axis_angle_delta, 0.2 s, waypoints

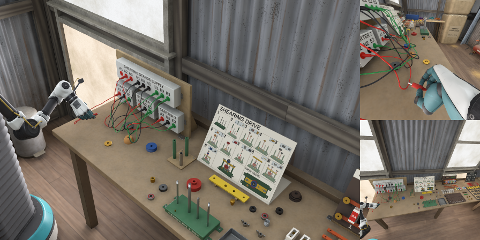R 352 -529 60, 36 -42 -83, -74 -67 2, 2, tips 17 34 106, 18 57 108, 7 45 63, -10 42 56, -22 42 51. Base. Camera -1132 -1449 1271, 77 22 -59, 28 -96 0

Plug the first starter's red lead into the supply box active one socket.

position: 2.0 0.0 4.4; rotation: -0.31 -0.10 0.95 9.0; gripper: 0.0; thumb: 0.1 0.4 -0.2; index: 0.1 -0.5 -0.3; middle: 0.0 0.0 0.0; ring: 0.0 0.1 0.0; little: 0.0 0.0 0.0
base: 0.0 0.0 0.0
